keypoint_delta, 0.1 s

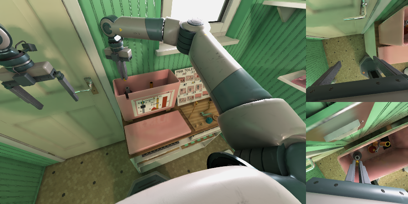R -177 370 535, 0 100 0, 97 0 -24, 13. L -415 335 299, 0 100 0, 94 0 34, 128. Base. Head -20 48. Camera 1469, 0 75 67, 100 0 0

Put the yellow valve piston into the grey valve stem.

R501543500511499497487500504 L501500500499500501499500501 B500500500
